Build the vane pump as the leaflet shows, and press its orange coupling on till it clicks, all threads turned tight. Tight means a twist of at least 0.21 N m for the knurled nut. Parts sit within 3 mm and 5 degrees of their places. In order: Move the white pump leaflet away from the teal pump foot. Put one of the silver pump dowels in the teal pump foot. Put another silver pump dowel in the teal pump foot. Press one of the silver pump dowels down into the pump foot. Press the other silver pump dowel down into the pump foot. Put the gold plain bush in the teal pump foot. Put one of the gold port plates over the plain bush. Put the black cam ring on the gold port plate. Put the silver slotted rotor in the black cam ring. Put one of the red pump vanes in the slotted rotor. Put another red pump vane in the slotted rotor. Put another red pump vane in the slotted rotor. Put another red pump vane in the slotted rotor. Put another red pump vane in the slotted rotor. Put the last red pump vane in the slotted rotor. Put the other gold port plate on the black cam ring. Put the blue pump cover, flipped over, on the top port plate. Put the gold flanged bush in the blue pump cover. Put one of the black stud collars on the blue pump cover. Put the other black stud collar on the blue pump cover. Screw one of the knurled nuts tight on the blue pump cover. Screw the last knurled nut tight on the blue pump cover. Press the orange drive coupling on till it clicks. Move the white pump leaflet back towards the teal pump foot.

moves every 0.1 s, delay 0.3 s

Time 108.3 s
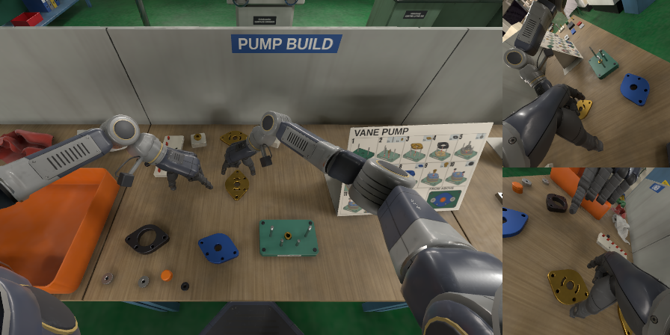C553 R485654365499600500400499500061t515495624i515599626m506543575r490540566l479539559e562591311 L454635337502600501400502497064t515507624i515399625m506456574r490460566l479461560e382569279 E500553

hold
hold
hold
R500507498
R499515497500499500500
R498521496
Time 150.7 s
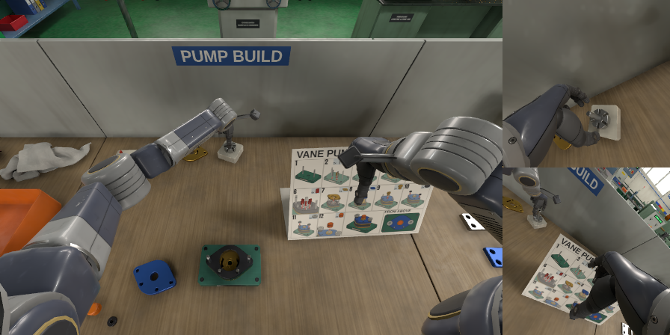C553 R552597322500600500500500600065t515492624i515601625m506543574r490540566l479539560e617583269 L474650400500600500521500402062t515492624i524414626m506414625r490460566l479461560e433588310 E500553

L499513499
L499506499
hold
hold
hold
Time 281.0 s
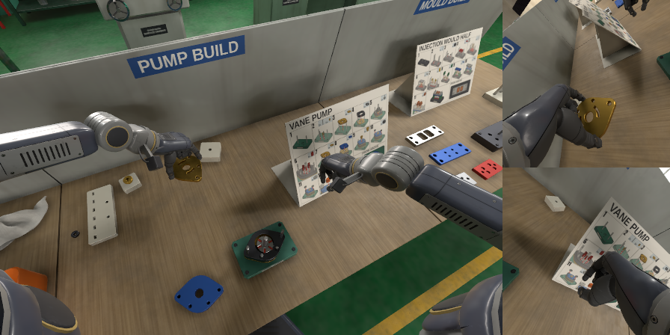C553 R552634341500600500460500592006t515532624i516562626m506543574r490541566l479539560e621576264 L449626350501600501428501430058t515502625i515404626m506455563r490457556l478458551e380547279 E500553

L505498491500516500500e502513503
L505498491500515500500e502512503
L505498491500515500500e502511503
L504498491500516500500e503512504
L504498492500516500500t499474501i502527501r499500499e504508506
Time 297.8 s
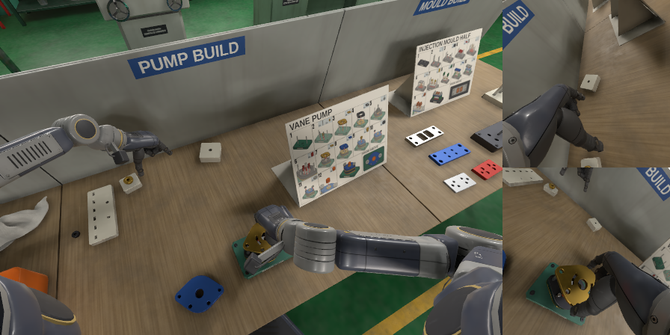C553 R508642305499600499455500589058t515497624i516594625m506545563r490543556l478542550e599601281 L422634359500600500437500422064t515508624i515400625m506457574r490460566l479461559e377559272 E500553

R502502498500501501500
R501502499
R501501499
R501501499
R501502499
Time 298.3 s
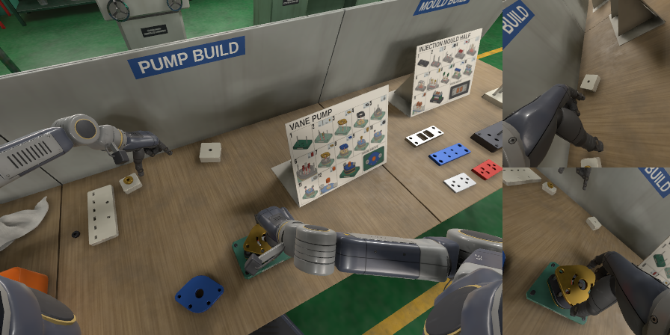C553 R508644305498600499457500590058t515497624i516594625m506545563r490543556l478542550e600601280 L422634359500600500437500422064t515508624i515400625m506457574r490460566l479461559e377559272 E500553

R501502499
R500501499
hold
hold
hold
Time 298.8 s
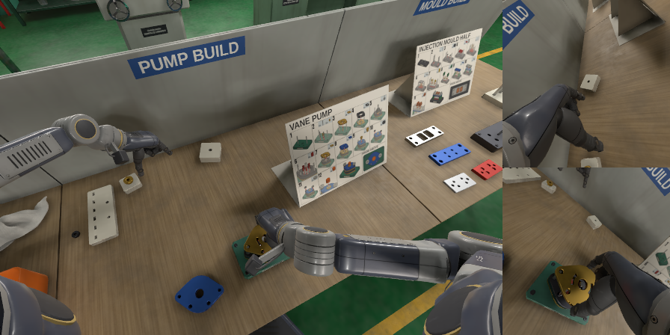C553 R508646305498600499457500590058t515497624i516594625m506545563r490543556l478542550e600601279 L422634359500600500437500422064t515508624i515400625m506457574r490460566l479461559e377559272 E500553

R501502499
R501506499e501498501
R501509498e500499500
R501511498e500500499
R501511499
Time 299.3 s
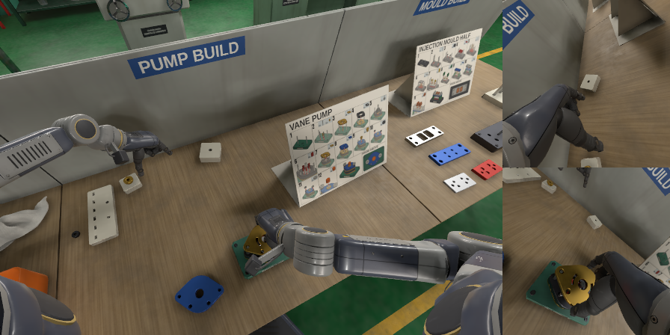C553 R508646305498600499457500590058t515497624i516594625m506545563r490543556l478542550e600601279 L422634359500600500437500422064t515508624i515400625m506457574r490460566l479461559e377559272 E500553

R501511499
R500508499
R500506499
hold
hold
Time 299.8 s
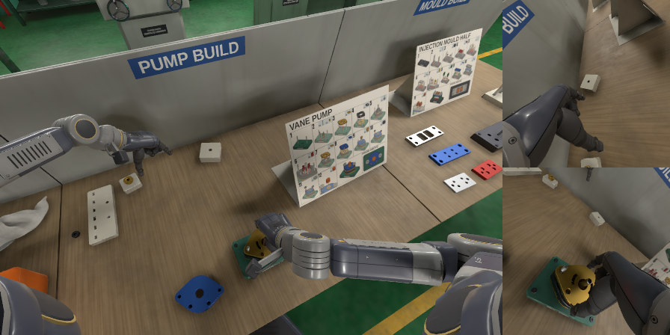C553 R508653305498600499457500590058t515497624i516594625m506545563r490543556l478542550e600602278 L422634359500600500437500422064t515508624i515400625m506457574r490460566l479461559e377559272 E500553

hold
R501499499t500515501i500485501
Rt501500500i500499500
Rt500499500i500502500
Rt500498500i500503500
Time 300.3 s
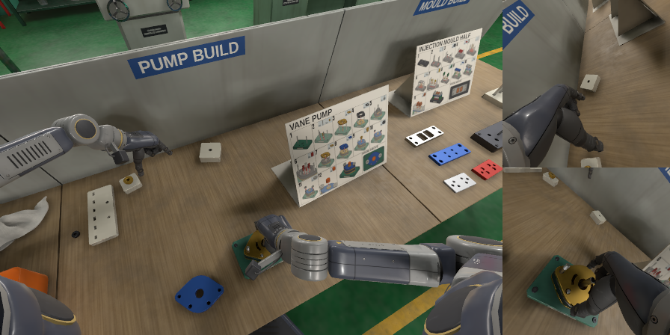C553 R508656305498600499457500590058t515497624i516594625m506545563r490543556l478542550e600602278 L422634359500600500437500422064t515508624i515400625m506457574r490460566l479461559e377559272 E500553

Rt500496500i500504500
Rt500498500i500504500m500499503r500498502l500499502
Rm500499506r500499504l500499503
Rm500500506r500497504l501498506
Rm500500504r500499506l500499503
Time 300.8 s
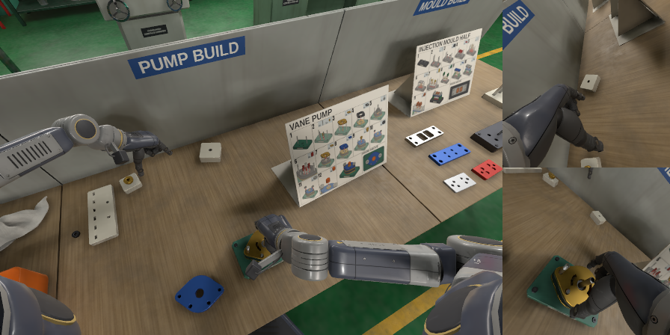C553 R508655305497600499457499590064t515493624i515598625m506545563r490543556l478542550e600602278 L422634360500600500437500422064t515508624i515400625m506457574r490460566l479461559e377559272 E500553

Rm500500503
Rm500500504r500501503l500500502
Rm500500504r500500502
R500494499m500500505
R500484499m500500504l501500501
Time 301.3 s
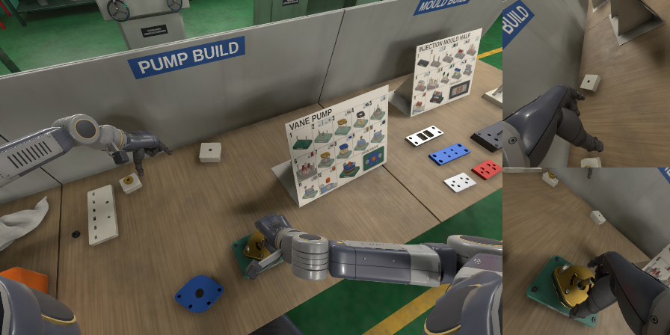C553 R508655305497600499457500590065t515493624i515601625m506544569r490540563l478540555e600602278 L422634360500600500437500422064t515508624i515400625m506457574r490460566l479461559e377559272 E500553

R500473498
R501466499m500500499l500500501
R501468499r500500501
R501475499
R501484499l500499501
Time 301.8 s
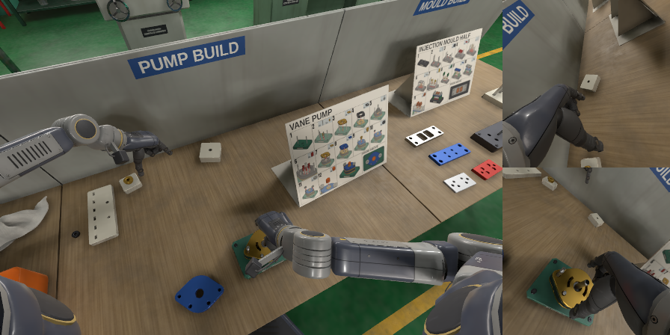C553 R508649305497600499457500590065t515493624i515601625m506544576r490540565l479540558e600601279 L422634360500600500437500422064t515508624i515400625m506457574r490460566l479461559e377559272 E500553

R500493499
R500498499
Rl501500500
hold
Rm500500501
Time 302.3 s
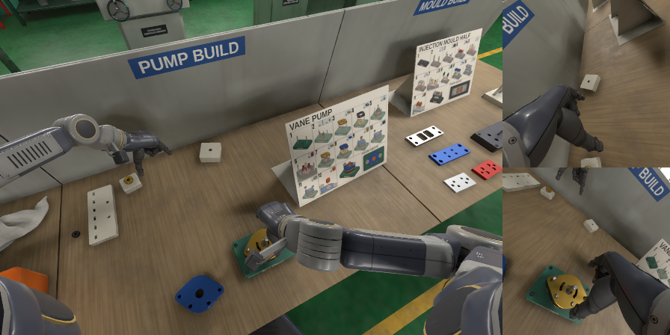C553 R508637305497600499457500590065t515493624i515601625m506544574r490540566l478539559e599601281 L422634360500600500437500422064t515508624i515400625m506457574r490460566l479461559e377559272 E500553

Rt500499500i502501500m500501512
Rt500497499i505503499m499511532
Rt500496499i507504499m499539546
Rt500496499i506504499m501559535
Rm501548515
Rm501526501
hold
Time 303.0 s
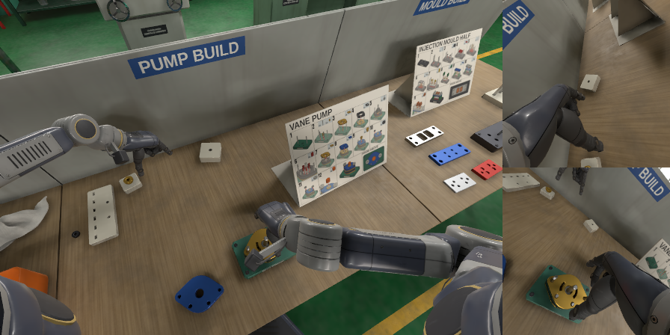C553 R508637305498600499457500590074t515490624i520601626m505557610r490540566l479539559e599601281 L422634360500600500437500422064t515508624i515400625m506457574r490460566l479461559e377559272 E500553

hold
hold
B496498500
B485493500
B471487501
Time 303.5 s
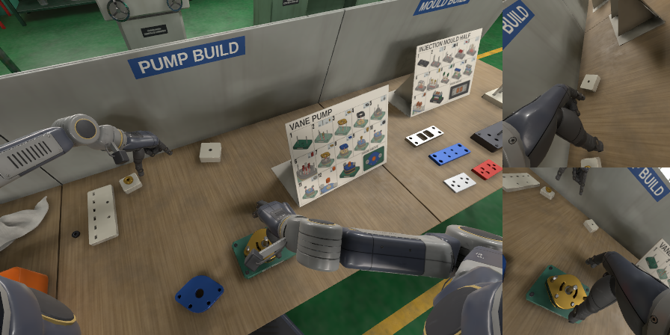C553 R508637305498600499457500590096t515488623i524605624m506606625r490540566l479539559e599601281 L422634360500600500437500422064t515508624i515400625m506457574r490460566l479461559e377559272 E500553

B462483501
B462483501
B471488500
B486495500
hold
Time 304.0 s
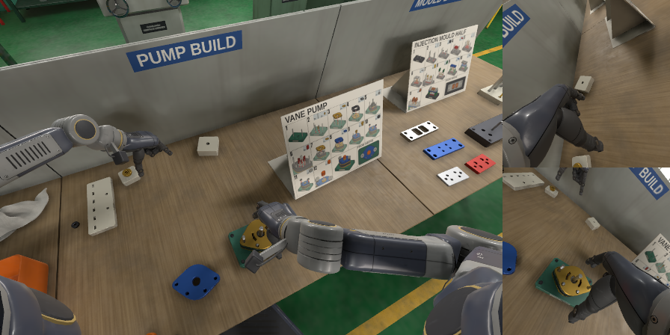C554 R509637304498600499457500590096t515488623i524605624m506606625r490540566l479539559e600601279 L423635358500600500437500423064t515508624i515400625m506457574r490460566l479461559e377559270 E500553

hold
hold
hold
hold
hold
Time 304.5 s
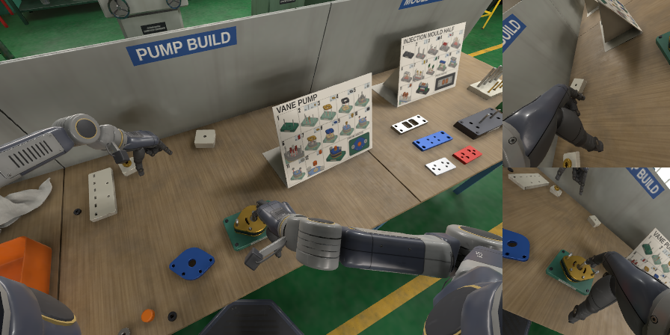C553 R508637305498600499457500590096t515488623i524605624m506606625r490540566l479539559e599601281 L422635360500600500437500422064t515508624i515400625m506457574r490460566l479461559e377559272 E500553

hold
hold
hold
R490502496500502500500t500502500i500499500m500498500
R478504492501504500500
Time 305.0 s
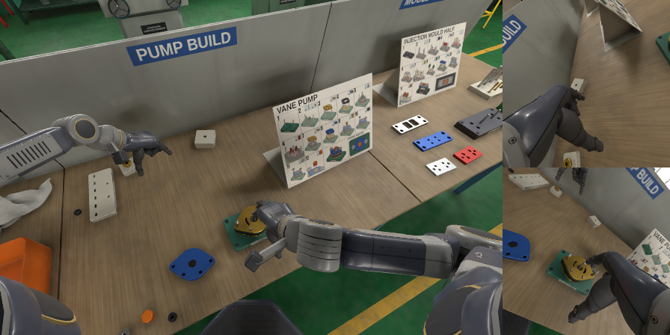C553 R508637305497600499457499590096t515488623i524605624m506606625r490540566l479539559e599601282 L422634360500600500437500422064t515508624i515400625m506457574r490460566l479461559e376559273 E500553

R465506490501505500500t500501500
R457508489501506499500
R456508488501507499500e440533493
R459508489501507500500e444532478
R461509488500506500500e450523481
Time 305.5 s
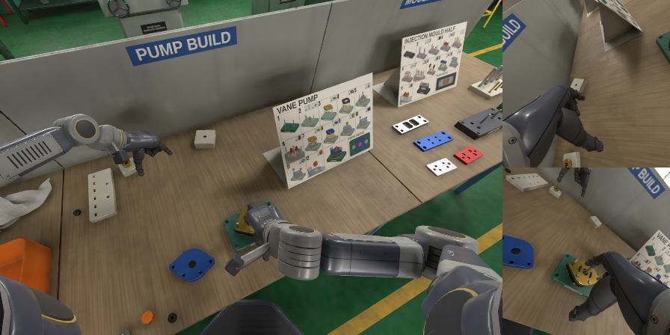C553 R499639303497600500462499592096t515490623i523601626m506605625r490540566l479539559e586609284 L422634360500600500437500422064t515508624i515400625m506457574r490460566l479461559e376559272 E500553

R462509488500506500500e454508498
R461508489501506500500e455497512
R459508489502506500500e455492515
R461511488501505500500e458491511
R466514489500504501500e465492506
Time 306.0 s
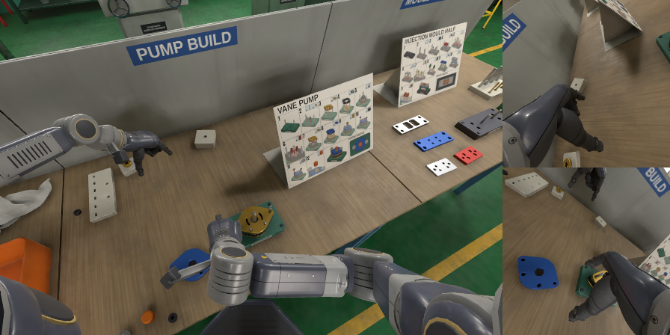C553 R478644297499600500473500596096t515489623i523600626m506605625r490540566l479539559e557622279 L422634360500600500437500422064t515508624i515400625m506457574r490460566l479461559e377559272 E500553

R479516493500503501500
R492516496
R499510498
hold
hold
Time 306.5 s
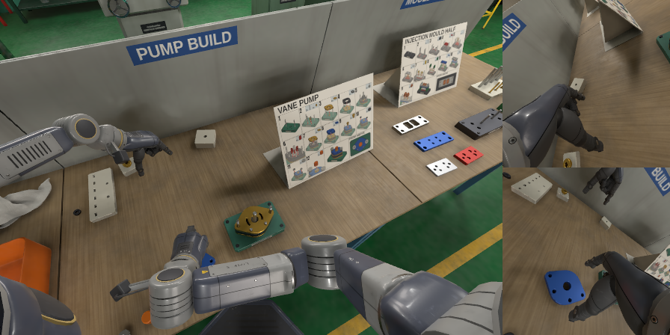C553 R458651292500600501484499599096t515489623i523600626m506605625r490540566l479539559e537618283 L422634360500600500437500422064t515508624i515400625m506457574r490460566l479461559e377559272 E500553

hold
R499507500
R498515501501500500500
R498519501
R497521502
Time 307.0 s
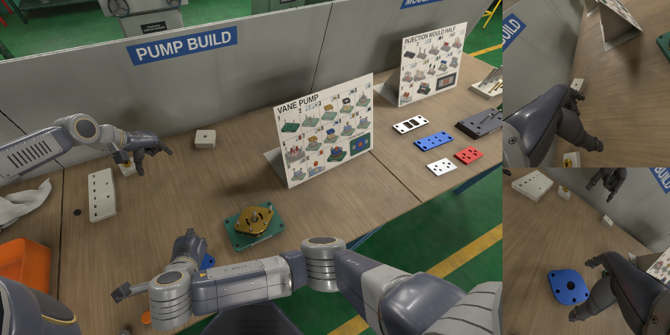C553 R457654292500600501484499599096t515489623i523600626m506605625r490540566l479539559e537619282 L422634360500600500437500422064t515508624i515400625m506457574r490460566l479461559e377559272 E500553

R498519502
R499515501
R500513499
R501511499
R501506499
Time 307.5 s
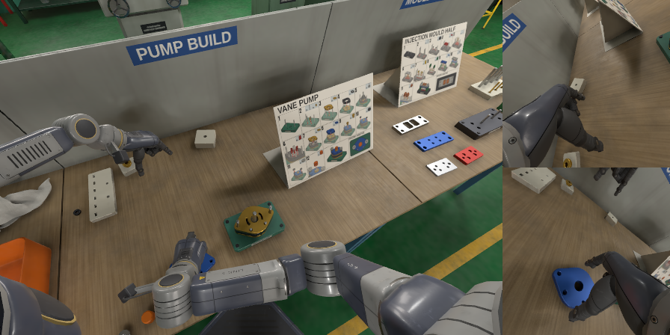C553 R455664293500600502484498599096t515489623i523600626m506605625r490540566l479539559e537620280 L422634360500600500437500422064t515508624i515400625m506457574r490460566l479461559e377559272 E500553

hold
hold
Rt500509501i500500499m500495500
Rt500510501i500499499m500494500
Rt500508501m500494500
Rt500502500i501506498m500494500
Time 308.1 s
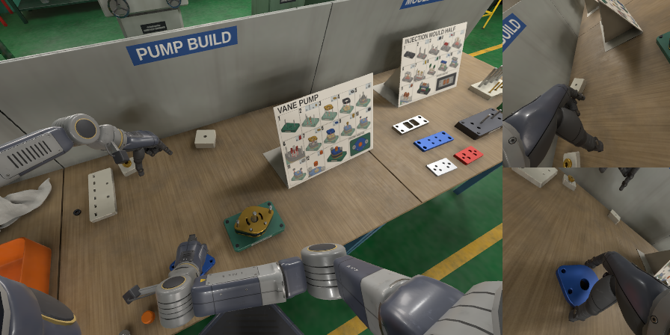C553 R455669293500600502484498599096t515489623i523600626m506605625r490540566l479539559e537620279 L422634360500600500437500422064t515508624i515400625m506457574r490460566l479461559e377559272 E500553

Rm500494500
Rt500501501m500499501
Rt500515502i500499501m500494501r500500499l500500499
Rt500529501i499492502m500488500r500500497l500500498
Rt501537498i499487502m500482498l501500497
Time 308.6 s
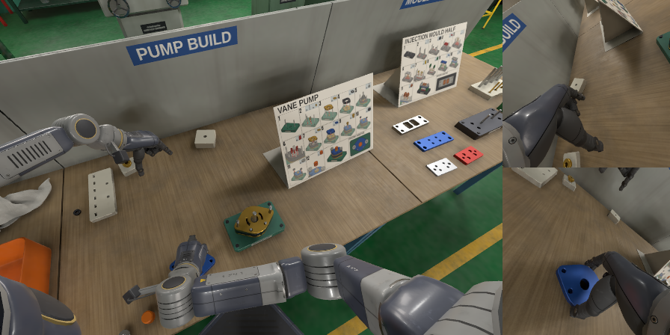C553 R455669293500600502484498599088t515495624i524600626m506596625r490540566l479539559e537620279 L422634360500600500437500422064t515508624i515400625m506457574r490460566l479461559e377559272 E500553

Ri499487502m500481498r500500497
Rt501533498m500480498r500500497l501501498
Rr500500497l500500498
Rr500500497l500500498
hold
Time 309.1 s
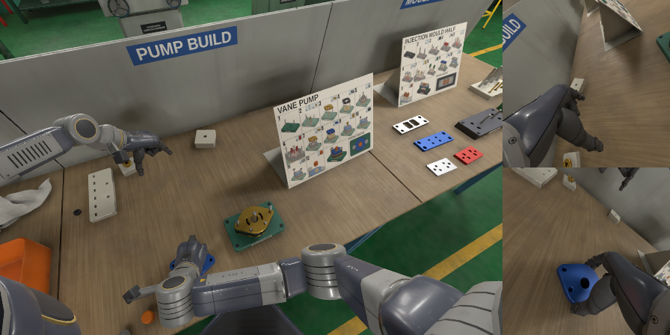C553 R455669293500600502484498599083t516500625i524599626m506598625r490540562l479539556e537620279 L422634360500600500437500422064t515508624i515400625m506457574r490460566l479461559e377559272 E500553

Rt500533498r500501497l500501498
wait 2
R502498499r499501499l500501499
R502496499
R501493499e501498504
R501491499500500501500r500501499l500501499e500497505
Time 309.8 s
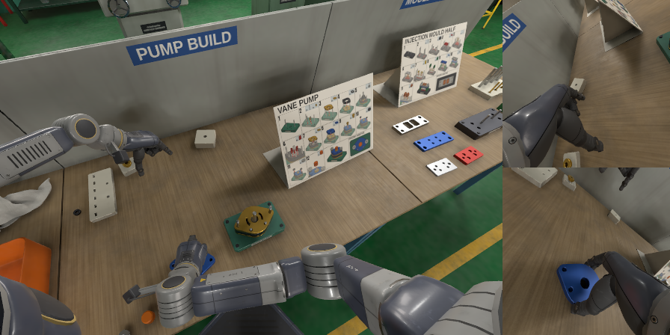C553 R455669293500600502484498599083t515500625i524598626m506597625r491541557l479540552e537620279 L422634360500600500437500422064t515508624i515400625m506457574r490460566l479461559e377559272 E500553

R501490499
R501489499
R501488499
R501489499
R501493499
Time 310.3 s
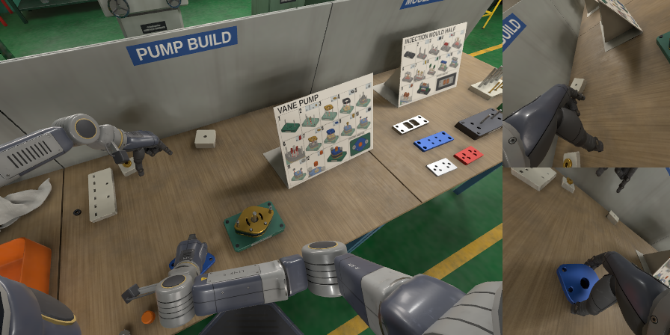C553 R455666293499600502484498599083t515500625i524598626m506597625r490542556l478542551e538620280 L422634360500600500437500422064t515508624i515400625m506457574r490460566l479461559e377559272 E500553

hold
hold
R507493504501498500500
R515487509501497500500
R523483513500496500500
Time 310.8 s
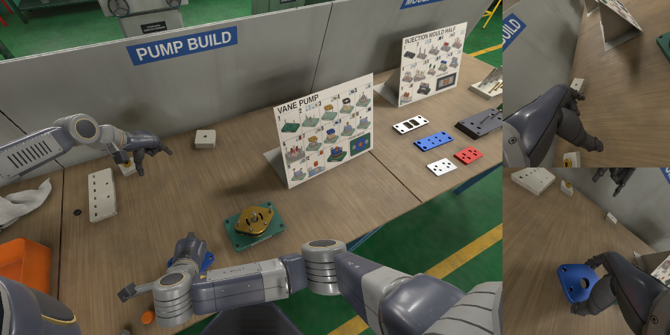C553 R456662293499600502484498599083t515500625i524598626m506597625r490542556l478542551e537619281 L422634360500600500437500422064t515508624i515400625m506457574r490460566l479461559e377559272 E500553

R529479516500495500500
R534475520500494500500e534503497
R537473522500493500500t499532498i499487502m501480498e536501497
R538472523500493500500e535499496
R538471524500493500500e532497497
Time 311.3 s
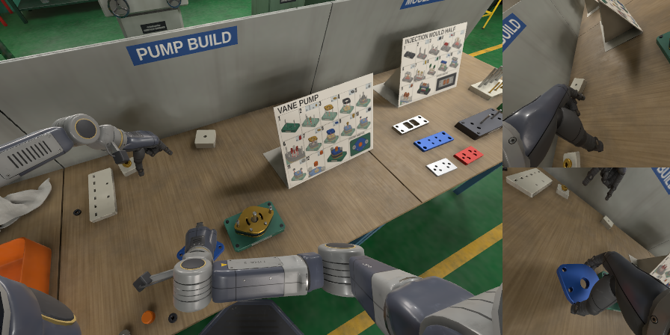C553 R464655299499600502478498597083t515500625i524598626m506597625r490542556l478542551e548621280 L422634360500600500437500422064t515508624i515400625m506457574r490460566l479461559e377559272 E500553

R538471524500493500500e530495499
R542471528501494499500t495535498i498489502m500484499e530492501
R541474529500494499500t500534495i499488500m499489499e530490502
R537481524499494499500t503522492i500482496m499485497r500501500e527491500
R525499515500495500500t500495502i501514497m500499501r500498510l501497509e521497491
